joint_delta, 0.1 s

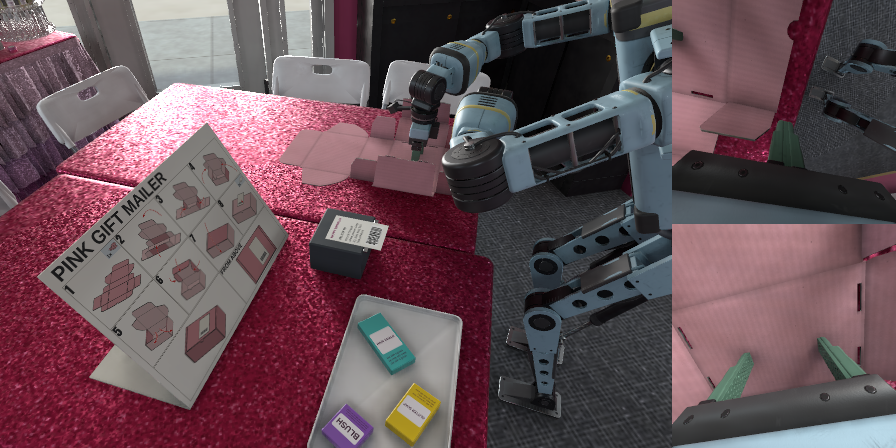R joints 96 9 -92 75 71 -80 62, 513 -5 12, 1 0 -100, 12 -99 0, 90. L joints 91 34 -92 124 65 -88 9, 343 104 44, -2 0 -100, -99 -13 2, 0. Torso joints 412. Base. Camera 299 1027 669, 31 -69 -66, -91 -41 -1

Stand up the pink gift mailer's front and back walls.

R491496494488494510495501 L502500502497503500497501 B500500500
